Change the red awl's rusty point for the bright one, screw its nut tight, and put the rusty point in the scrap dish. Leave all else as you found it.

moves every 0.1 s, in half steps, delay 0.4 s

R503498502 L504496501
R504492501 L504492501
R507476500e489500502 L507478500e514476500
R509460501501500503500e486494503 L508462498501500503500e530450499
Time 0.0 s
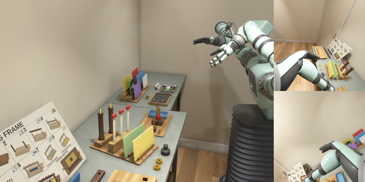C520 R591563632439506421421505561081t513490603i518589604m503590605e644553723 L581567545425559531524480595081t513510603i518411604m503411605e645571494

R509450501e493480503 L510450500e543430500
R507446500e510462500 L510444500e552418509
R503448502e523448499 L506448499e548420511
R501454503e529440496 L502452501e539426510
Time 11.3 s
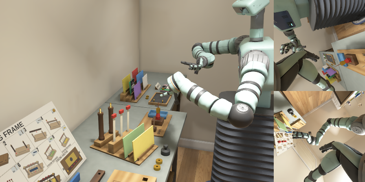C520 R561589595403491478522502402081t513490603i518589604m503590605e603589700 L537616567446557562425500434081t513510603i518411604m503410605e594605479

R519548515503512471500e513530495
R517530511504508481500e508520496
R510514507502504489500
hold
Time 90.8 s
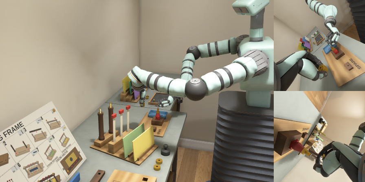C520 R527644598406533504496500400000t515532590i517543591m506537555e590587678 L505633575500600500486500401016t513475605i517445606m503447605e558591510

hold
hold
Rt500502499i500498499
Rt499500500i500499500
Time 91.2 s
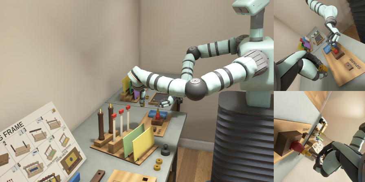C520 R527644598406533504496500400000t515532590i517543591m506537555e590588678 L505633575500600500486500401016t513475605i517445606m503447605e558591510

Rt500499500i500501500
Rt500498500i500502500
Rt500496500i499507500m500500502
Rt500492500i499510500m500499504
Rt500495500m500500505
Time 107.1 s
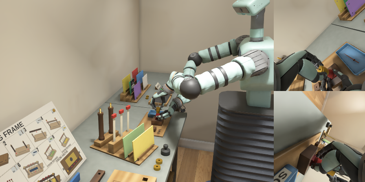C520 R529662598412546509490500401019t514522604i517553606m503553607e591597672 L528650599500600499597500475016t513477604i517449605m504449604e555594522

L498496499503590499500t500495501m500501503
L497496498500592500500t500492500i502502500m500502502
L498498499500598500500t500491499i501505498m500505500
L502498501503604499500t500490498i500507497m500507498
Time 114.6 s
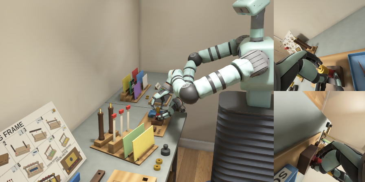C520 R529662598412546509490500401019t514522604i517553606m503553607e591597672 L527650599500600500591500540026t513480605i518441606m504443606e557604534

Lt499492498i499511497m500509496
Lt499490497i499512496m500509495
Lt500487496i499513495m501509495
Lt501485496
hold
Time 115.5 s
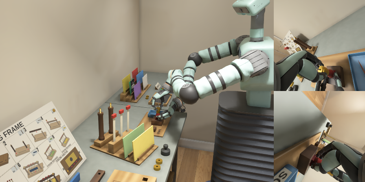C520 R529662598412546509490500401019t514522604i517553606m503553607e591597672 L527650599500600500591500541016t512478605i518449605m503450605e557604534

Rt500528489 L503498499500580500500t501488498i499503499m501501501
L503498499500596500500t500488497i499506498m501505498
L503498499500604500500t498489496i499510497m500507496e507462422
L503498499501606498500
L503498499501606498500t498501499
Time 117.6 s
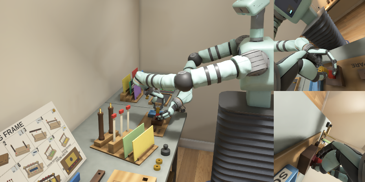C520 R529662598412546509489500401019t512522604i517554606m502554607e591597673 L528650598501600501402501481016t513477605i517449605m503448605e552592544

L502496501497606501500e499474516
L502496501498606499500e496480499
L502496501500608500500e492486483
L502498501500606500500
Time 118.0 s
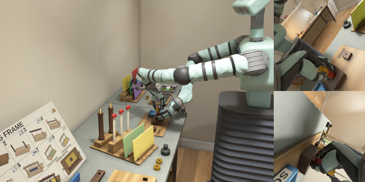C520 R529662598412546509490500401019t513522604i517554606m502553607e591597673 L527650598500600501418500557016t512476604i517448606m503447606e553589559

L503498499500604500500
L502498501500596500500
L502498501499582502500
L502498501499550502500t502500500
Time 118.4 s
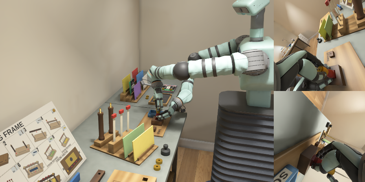C520 R530662598412546509490499401019t513522604i517554606m502554607e591597672 L527650599500600500485500599016t512475604i517447606m503446606e552584559

Lt503500501
Lt504499501
Lt503495500
Lt501494499i500504499m500503499
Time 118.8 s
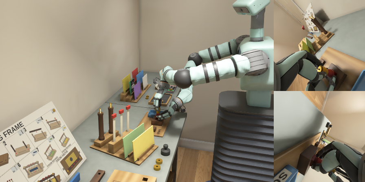C520 R530662598412546509490500401019t512522604i517553606m502554607e591597672 L527650599500600499553500585016t511475604i517447606m503446606e552592548

L503496502500496500500t500498500i500502500m500501500
L503496502500488500500t499501500i500499500m500499500
L503498502500466500500t499502500i500499500m500499500
L503498502500444500500t499503499i500499499m500499499
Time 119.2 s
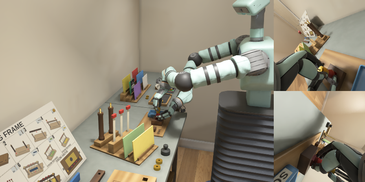C520 R530662598412546509490500401019t513522604i517554606m502554607e591597672 L527650599500600499560501580017t515478606i517449606m503448605e553594546

L502498501500422500500t499504499i500498499m500498499
L502496501500404500500t500505499i499495499m500496499
L502496501500396500500t500506500i500490500m500491500
L502496501500396500500t500503500i500491500m500493500
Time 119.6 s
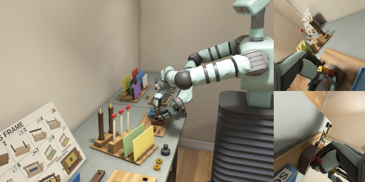C520 R530662598412546509490500401019t513522604i517553606m502554607e591597673 L527650599500600499549501587019t514478606i517447606m503446606e552591549

L500496500500398500500t499501500i501495500m500496500
L501496498500398500500i501500500
L501496498502398501500m500501500
L501498498502398501500i500502500e494524467
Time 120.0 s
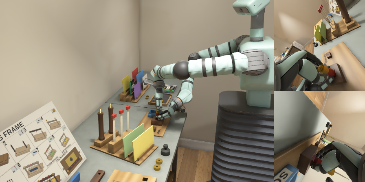C520 R529662598412546509490499401019t513522604i517554606m502554607e591597672 L528650599500600499483501598030t513483605i517440605m503441605e552583560

L501498498501398498500e495542443
L501498496501396498500e496546425
L501498496500396500500
L502498497500398500500
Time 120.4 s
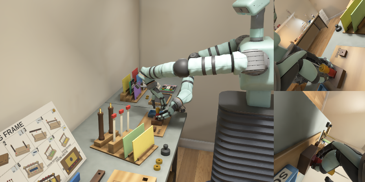C520 R529662598412546509490500401019t513522604i517554606m502554607e591597672 L527650600500600500418500557035t513484605i518436605m503437605e553582563

L501498498500398500500
L501498498500398500500
L503498499502396501500
L503498499502396501500
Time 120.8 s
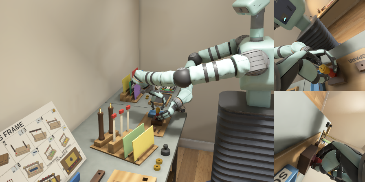C520 R529662598412546509490500401019t512522604i517554606m502554607e591597672 L527650599500600500402500481034t513484605i518437605m503438605e552590546

L503500499502398501500
L503500499501398503500
L504500501500400500500e509478462
L508498503503402499500e512512479
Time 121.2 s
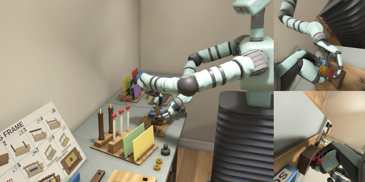C520 R529662598412546509490500401019t512522604i517554606m502554607e591597672 L527650599500600499445499416034t513484605i518437605m503438605e554592524

L505498503502400501500e514540493
L501496503502398501500
L499496502501396503500
L500498500499394502500
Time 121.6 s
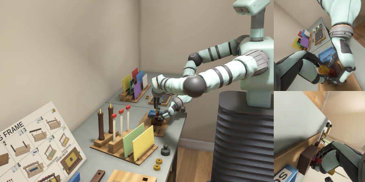C520 R529662598412546509490500401019t512522604i517554606m502554607e591597672 L527650599500600499520499402034t513484605i518437605m503438605e557588511

L502498501499394502500
L502498501497396501500
L502498501497404501500e491528584
L502498501497418501500
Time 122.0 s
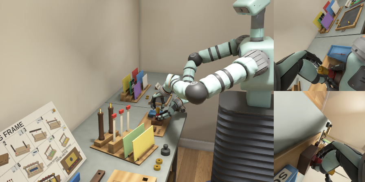C520 R529662598412546509490500401019t512522604i517554606m502554607e591597672 L528650599500600500583500444034t513484605i518437605m503438605e559596513

L502498501497450501500
L502498501497480501500
L503498499
hold
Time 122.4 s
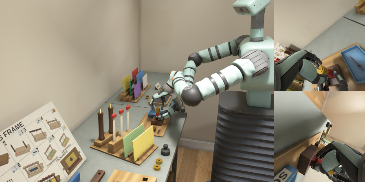C520 R529662598412546509490500401019t512522604i517554606m502554607e591597672 L527650599500600501598500519034t513484605i518437605m503438605e557604528

Lt500496500i500504500m500503500
L502498501t500490500i500511500m500511500
hold
Li500507500
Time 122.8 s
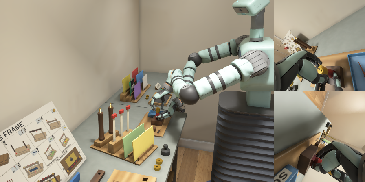C520 R529662598412546509490500401019t512522604i517554606m502554607e591597672 L527650599500600500591500541034t513484605i518437605m503438605e557605534

Li500506499m500507499
Lt500496499i500508498m501509498
Lt500494498i500510497m501511497
Lt500491497i500510497m501511496
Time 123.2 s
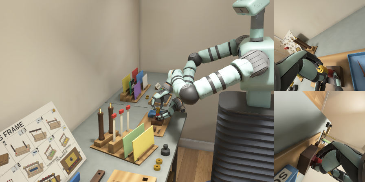C520 R529662598412546509490500401019t512522604i517554606m502554607e591597672 L527650599500600500591500541019t513477605i518445606m503445606e557605534

Lt500488496i499510497m501510495
Lt500485495i499508497
Lt500482495m500508494
hold
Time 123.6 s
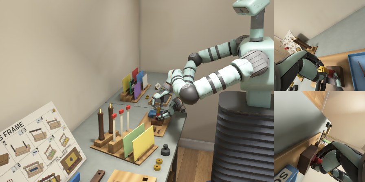C520 R529662598412546509490500401019t513522604i517554606m502554607e591597673 L527650599500600500591500541017t513478605i518449605m504449606e557605534

hold
L503498499500528500500
L504498501500558500500
L503498499500582500500
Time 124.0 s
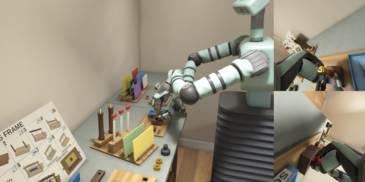C520 R529662598412546509490500401019t513522604i517554606m502554607e591597673 L527650599500600500591500541015t513477604i518450605m504449605e557605534

L503498499500598500500e504468423
L503498499500606500500
L503498499501608498500
L503498499501606498500
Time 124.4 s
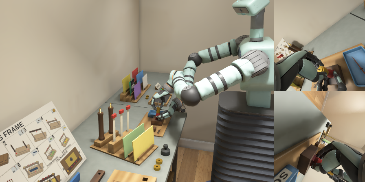C520 R530662598412546509490499401019t513522604i517554606m502554607e591597673 L528650600500600500599500513015t513476604i518449605m504448604e558605529

L503498499501606498500
L501498498503604499500
L499498497502602501500
L498498499502602501500
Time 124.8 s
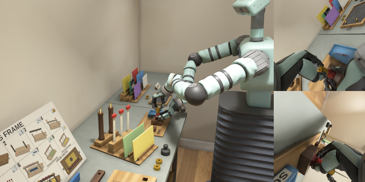C520 R529662598412546509490500401019t513522604i517554606m502554607e591597673 L528650599500600499579499439015t512477604i518449605m504448604e559598514

L500496500503604499500
L502496501501606498500t501498500i500499500m500501501
L502496501500606500500t501495500i499498501m499501502
L502496501500606500500t501493500m499501503
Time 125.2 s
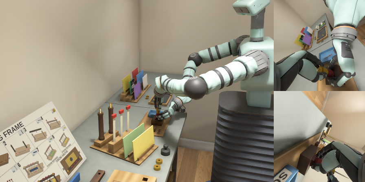C520 R529662598412546509490500401019t512522604i517554606m502554607e591597672 L528650599500600499512499401015t512477604i518450605m504448604e557589510

L502498501500606500500t500489498m499502501
L502498501500606500500t499487497i500502499m500504499
L502498501499606502500t497486495i500504498m501504497
L502498501499606502500
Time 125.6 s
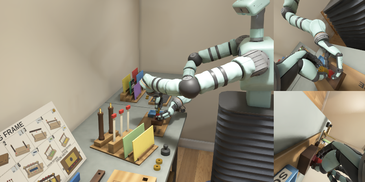C520 R529663598412546509490500401019t512522604i517554606m502554607e591597672 L528650599500600500438500422018t514478605i518447606m503448606e554593523

L502498501496606502500
L503498502496606502500t497498499i501503500m501502498
L502498501499606502500t496497499i501505500m501503497e509486554
L501498503499606502500t494496499i500507499m501505496e504478534
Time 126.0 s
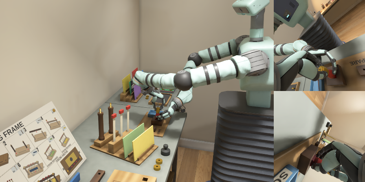C520 R529663598412546509490500401019t513522604i517554606m502553607e591597673 L528650598501600502400501491016t515476605i517447605m503448607e552592544

L501496503498606503500t493492499i499508499m500505497e499474516
L502496501499606502500t494490498i499508498m500506498e494476498
L502498501499606502500t495487497i498507497m499507499e492484483
L502498501499608502500
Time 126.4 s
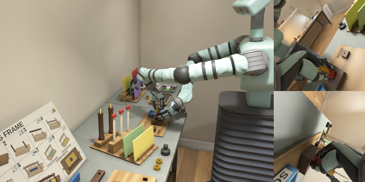C520 R529663598412546509490500401019t513522604i517554606m502553607e591597673 L528650598501600501424500565017t514477605i519448606m504448605e553589559

L501498503500606500500
L501500503502596501500
L502498501501580503500t506497499i501500500m502502499
L502498501501550503500t510495498i502499500m502503498
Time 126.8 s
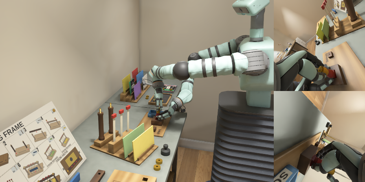C520 R530662598412546509490500401019t513522604i517554606m502553607e591597673 L527650599501600500494500600016t509477605i518449606m503447606e552584559

Lt512492496i503500499m502504497
Lt508490495m501506497
Lt502490496i500504498m500507497
Lt497493499i498505499m500506499
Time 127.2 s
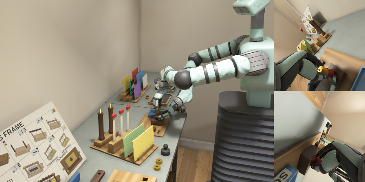C520 R530662598412546509490500401019t513522604i517553606m502553607e591597673 L527650599501600499556500583017t512477605i518448606m503447606e552592548

L502496501500496500500t498498500i499502500m500502500
L502496501500488500500t500501500i500499500m500499500
L501498503500468500500t500502500i501498500m500499499
L502498501500444500500t500503500i501498500m500498499
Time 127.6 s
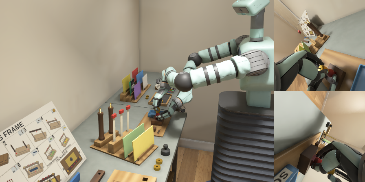C520 R529663598412546509490500401019t513522604i517554606m502553607e591597673 L527650599500600500559500581014t521474603i520447605m504448605e552594546

L502498501500422500500t500503500i500498500m500498499
L500498500500406500500t499506501i500494500m500495500
L500496500500398500500t497506501i499493500m500493500
L500496500500396500500t495505501i498495500
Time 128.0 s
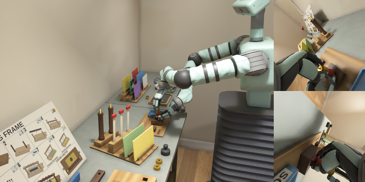C520 R529663598412546509490500401019t513522604i517554606m502553607e591597673 L527650599500600500544500590018t520476603i520445605m505445605e552591549

L501496498500398500500t495503501m499497501
L501496498500398500500t496502500m499499500
L501496498500398500500m499500500
L501498498500398500500e499526470
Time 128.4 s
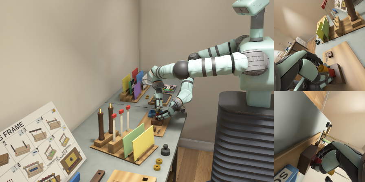C520 R529663598412546509490500401019t513522604i517554606m502553607e591597672 L527650599500600500473500596030t518481604i520439606m505439605e552584560

L503498499501398498500e497542444
L502500497501396498500e496544425
L501498496500396500500e497538408
L501498496500398500500
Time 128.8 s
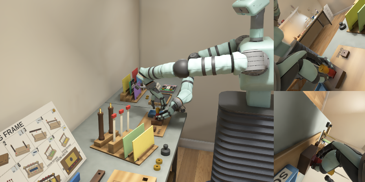C520 R529662598412546509490500401019t513522604i517554606m502554607e591597672 L527650600500600500412500548034t513484604i518438606m503437605e553583563

L501498498500398500500
L501498498502398501500
L503498499502396501500
L503498499502396501500
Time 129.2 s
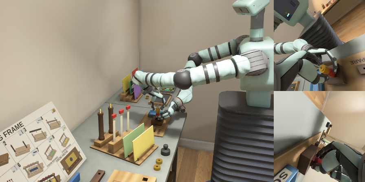C520 R529663598412546509490500401019t512522604i517554606m502554607e591597672 L527650599500600500404500471034t513484604i518438606m503437605e552591547

L503498499502398501500
L503500499499398502500
L504500501499400502500
L505498503502402501500
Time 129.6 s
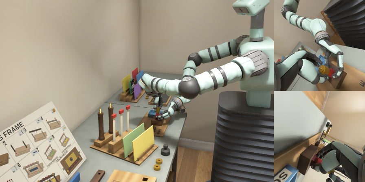C520 R529663598412546509490500401019t512522604i517554606m502554607e591597672 L527650599500600499454500411034t513484604i518438606m503437605e554594524

L505498503503400499500
L502496501502398501500
L501496503502396501500
L501498503499394502500
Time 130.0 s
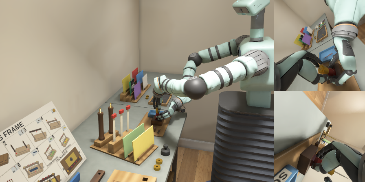C520 R529663598412546509490500401019t512522604i517554606m502554607e591597672 L527650599500600498530498404034t513484604i518438606m503437605e557589511

L500498500499394502500
L502496501499396502500e491532581
L502498501497404501500
L502498501497418501500
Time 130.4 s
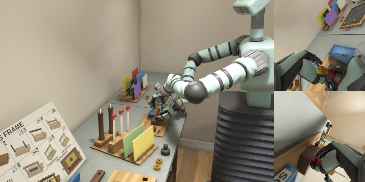C520 R529663598412546509490500401019t512522604i517554606m502554607e591597672 L527650599501600500588499453034t513484604i518438606m503437605e558595513

L502498501497448501500
L502498501497480501500
hold
L503498499
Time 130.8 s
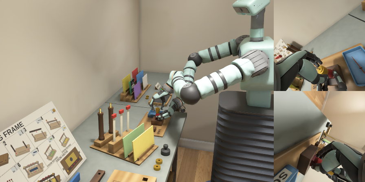C520 R529663598412546509490500401019t512522604i517554606m502554607e591597672 L527650599500600501597500526034t513484604i518438606m503437605e557602528

Lt499497500i500504500m500504500
Lt499491500i500511500m500511500
Lm500511500
hold
